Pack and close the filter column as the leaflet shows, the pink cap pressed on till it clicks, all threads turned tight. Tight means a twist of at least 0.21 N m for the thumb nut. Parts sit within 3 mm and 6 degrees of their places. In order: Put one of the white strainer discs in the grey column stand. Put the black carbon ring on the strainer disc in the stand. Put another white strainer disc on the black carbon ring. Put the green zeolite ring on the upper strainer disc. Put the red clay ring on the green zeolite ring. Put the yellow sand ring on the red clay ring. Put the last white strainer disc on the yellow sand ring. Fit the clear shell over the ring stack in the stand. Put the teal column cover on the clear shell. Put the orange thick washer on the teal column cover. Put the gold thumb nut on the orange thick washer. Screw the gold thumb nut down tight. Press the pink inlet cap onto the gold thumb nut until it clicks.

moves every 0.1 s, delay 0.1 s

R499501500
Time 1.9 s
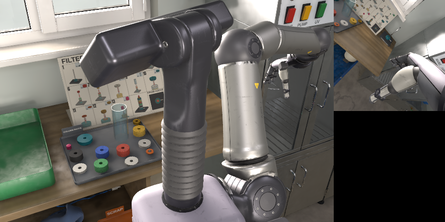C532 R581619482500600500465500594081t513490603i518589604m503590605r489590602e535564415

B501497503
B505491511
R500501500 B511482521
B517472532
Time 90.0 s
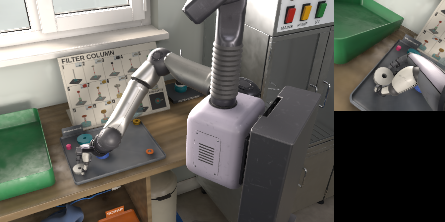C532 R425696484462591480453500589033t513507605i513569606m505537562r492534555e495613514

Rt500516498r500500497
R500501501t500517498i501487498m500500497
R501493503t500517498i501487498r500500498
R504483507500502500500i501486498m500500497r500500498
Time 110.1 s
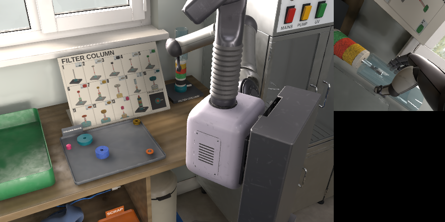C532 R514642620559534574422501562053t512507604i517572606m504571605r489571602e563593536

R499507498
R500507498
R500507499
R500507499
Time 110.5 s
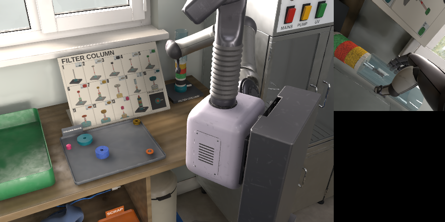C532 R514644620558534574422500562053t512507604i517572606m504571605r489571602e563594537

R500506499
hold
hold
hold
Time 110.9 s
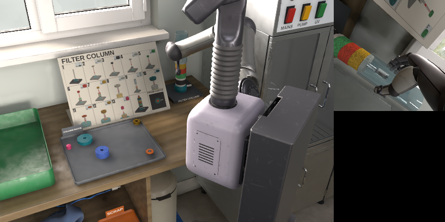C532 R514646620558534574422500562053t512507604i517572606m504571605r489571602e563594537

hold
hold
R499500499
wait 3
R500509499
R500519499
R500529499
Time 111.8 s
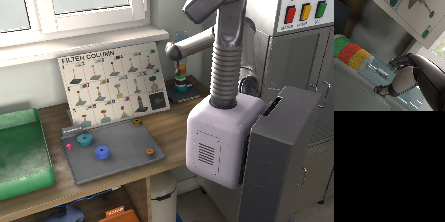C532 R514648620558534574422500562053t512507604i517572606m504571605r489571602e562595537

R499535499
R499537499e490517507
R499538498
R500538499
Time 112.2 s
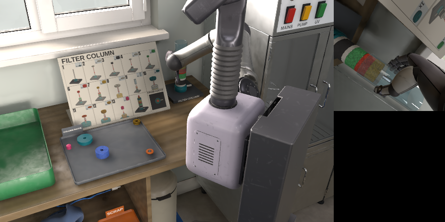C532 R514661620559534574422500562053t512507604i517572606m504571605r489571602e558600540

R500537499
R500534499
R500530498
R500521499
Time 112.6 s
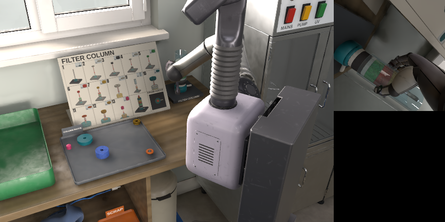C532 R514671620559534574422500562053t512507604i517572606m504571605r489571602e554605542

hold
hold
hold
hold
R500501499
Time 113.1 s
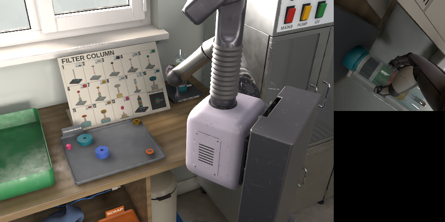C532 R514674620558534574422500562053t512507604i517572606m504571605r489571602e552606542

R501503500
R501505500
R501507500
R500508499
R500508499
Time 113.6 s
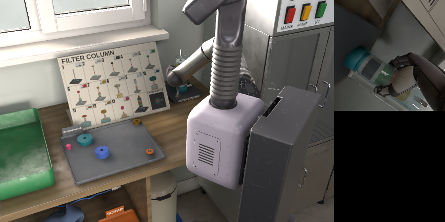C532 R514675620559534574422500562053t512507604i517572606m504571605r489571602e552607542

R500507499
hold
hold
R500502499t501516499i501496500m500492499
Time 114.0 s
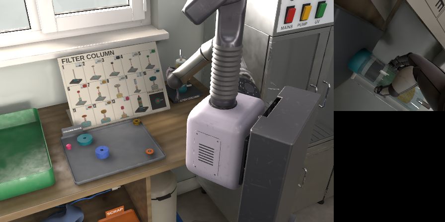C532 R514677620558534574422500562053t511507604i517572606m503571605r489572602e551608542

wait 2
Rt501508500i500498500m500496499r500498500
Rt500501500i499500500m501500500r500500501
Rt500499500i499502500m500501500r500502500
Rt500498500i500503500m500503500r500503500
Rt500497500i500504500m500504500r500504499
Rt501491500i500508500m500508500r500508500
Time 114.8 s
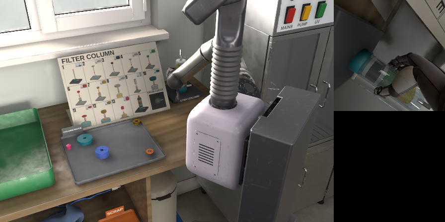C532 R514677620558534574422500562060t511503604i517576606m503576605r489576602e551608542

Rt501490500i500508500m500510500r500510500
Ri501506500
hold
hold
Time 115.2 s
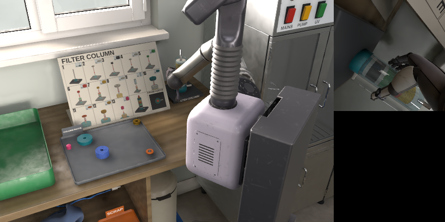C532 R514677620558534574422500562078t512494604i518584606m503584605r489584602e551608542

R500495500
R501486503e510495499
R503474505
R504465507
R504457506499501501500
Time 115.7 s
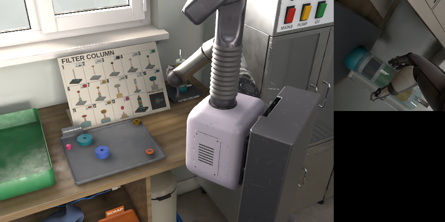C532 R515672621558534574422500562078t512494604i518584606m503584605r489584602e555605542

R503451505499502503500e522480493
R502449501498503506500e523480492
R501451496497504508500e522482492
R499457489496505508500e519483491
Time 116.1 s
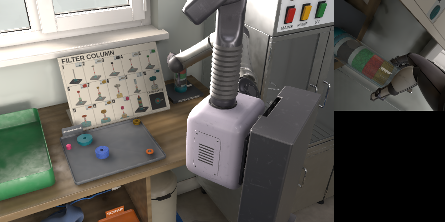C532 R516657623558537572423498564078t512494604i518584606m503584605r489584602e562599539

R497461482496505509500
R495468474496506509500
R493474468496506510500
R489481459495507511500
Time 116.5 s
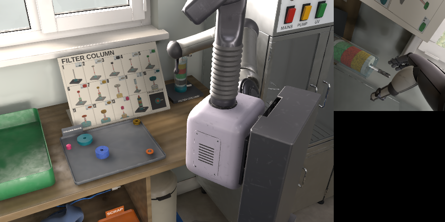C532 R515644617558547567427493568078t512494604i518584606m503584605r489585602e567594536

R484488450494508514500e506492495
R479494443493509517500e501493496
R476500439492511519500e496494498
R474505439492511519500e488493499
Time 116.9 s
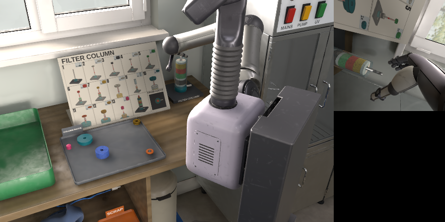C532 R508641598554562557437485576078t512494604i518584606m503585605r489585602e568592534

R472509440491512520500e483493500
R470512443491512520500e478494500
R469514446491512520500
R467516448491511520500
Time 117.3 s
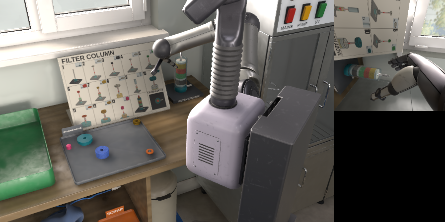C532 R499644582546576546450480584078t512494604i518584606m503585605r489585602e561590535

R466517450491511521500
R465519452491511521500
R464520454491511521500
R463521455491512521500
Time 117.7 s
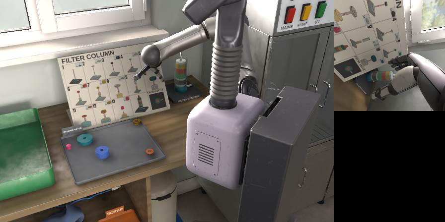C532 R487650566531589534466477591078t512494604i518584606m503585605r489585602e551588535

R461521456491512521500
R459522457491511521500
R458523458491511521500e461509496
R456524459491511521500e459512495
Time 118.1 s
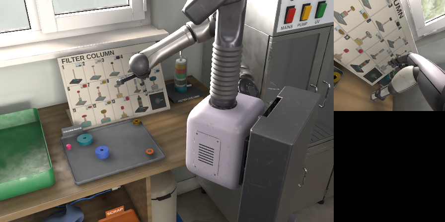C532 R472657550511597521485480597078t512494604i518584606m503585605r489585602e539589534

R454526459491511520500e457514493
R452527460491511520500
R450528461492510519500
R449528464492510519500
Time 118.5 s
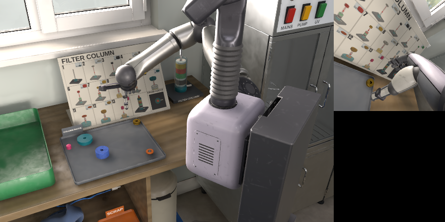C532 R455666538491599512502488599078t512494604i518584606m503585605r489585602e524594531

R448529465493509518500
R448530468493509517500
R447532470494508515500
R452531475495506512500
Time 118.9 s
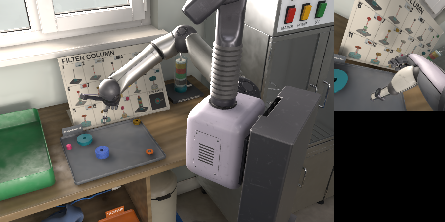C532 R440674529475596508512495599078t512494604i518584606m503585605r489585602e509602525

R460529480497503508500
R473523487
R485514493
R494506497500500501500
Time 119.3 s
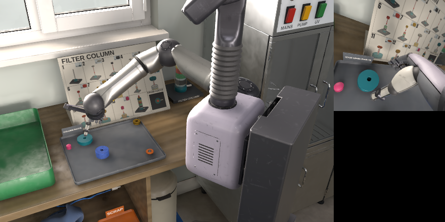C532 R427683523467594506517500599078t512494604i518584606m503585605r489585602e500609519

hold
hold
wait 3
R501501501
hold
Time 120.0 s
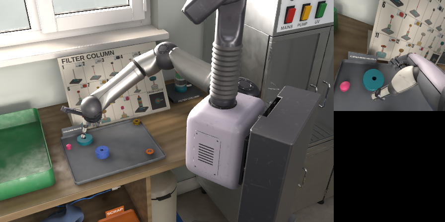C532 R426683523466594506517500599078t512494604i518584606m503585605r489585602e500609519

hold
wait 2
Ri500501499m500499500
Rt501499500i499502499m500488499r500494500
Rt501498500i497504499m501465486r501470494
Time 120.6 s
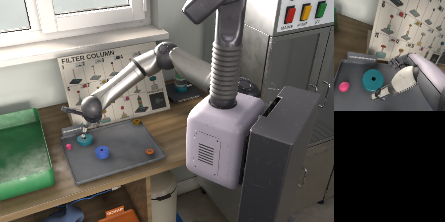C532 R426683523466594506517500599075t513493604i517585605m503577605r489580602e500609519

Rt501496499i496504499m502456467r502453476
Rt500497499i496503499m502468462r502459457
Rm501487472r502479463
hold
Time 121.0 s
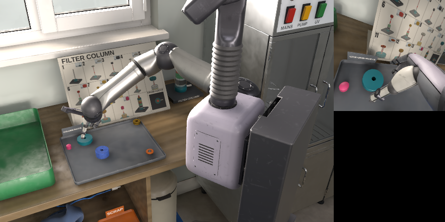C532 R426683523466594506517500599061t513490603i513589604m505538567r491534564e500609519

Rm500499495
Rr500500496
R498505500t500509501i500496501
R493512500
R490520501i500496501
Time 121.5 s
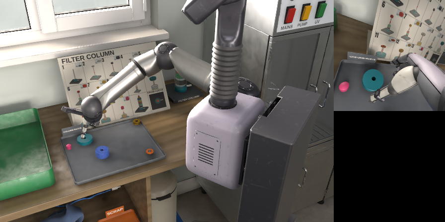C532 R425684523466594506517500599055t513494604i513586605m505537562r491533556e500610519

R488527501i500496501
R490527501t500507501i500490502m500500499r500501499
R494524500t500502501i500497501m501500500
R497517500t500499500i500499499m500500501
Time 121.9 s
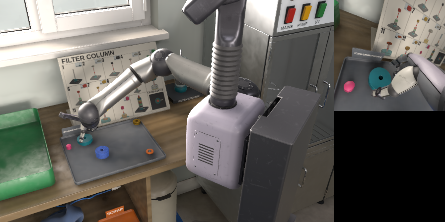C532 R422692524467594506517500599044t513501605i513579606m505537562r491534555e496616516

Rm500500501r500500501
hold
Ri500501500
hold
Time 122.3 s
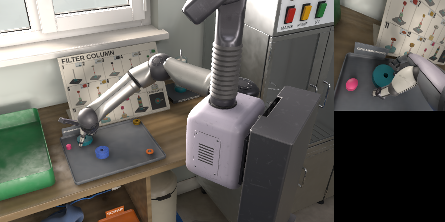C532 R421695524466594506517500599047t513499605i513580605m505537563r491534556e496618516

hold
Rt500504500i500495500
Rt500508500i500492500
Rt500505501i500496501m500500499r500500499
Rt500502500i500498500
Rt500503500i500497500
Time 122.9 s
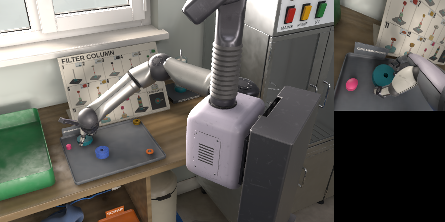C532 R421695524466594506517500599038t513504605i513574606m505537562r491534555e496618516

Rt500501499i500499499
Rt500498500i500502500m500500501
Rt500503500i500496500m499500500
Rt500511500i500488500m500500498r500500498
Rt501516499i501484499m500500497
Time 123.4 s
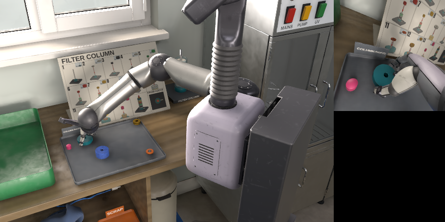C532 R421695524466594506517500599036t513506605i513572606m505537562r491534555e496618516

R501499500r500500498
R502492501i501486499m500500497r500500498
R504481505t500515499r500500498
R509468513500499500500m500500497r500500498
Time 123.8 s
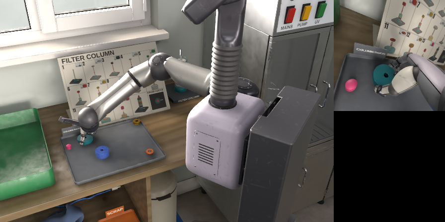C532 R422693524466594506517500599035t513507605i513571606m505537558r492534552e496616516

R515458522r500500498
R521451530500498500500m500500497r500500498e533469529
R525449536500497500500e540469531
R527449540500497500500m500500498r500501498
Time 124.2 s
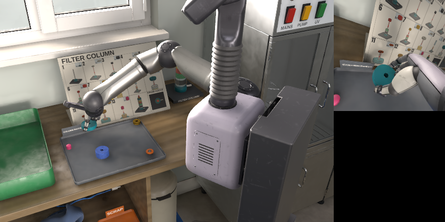C532 R428678532466594505515500599035t512507605i512571606m505537555r492534550e506607524

R529450542500497500500
R530451543500497500500m500501498r500501498
R531452544500496500500
R531453546500496500500
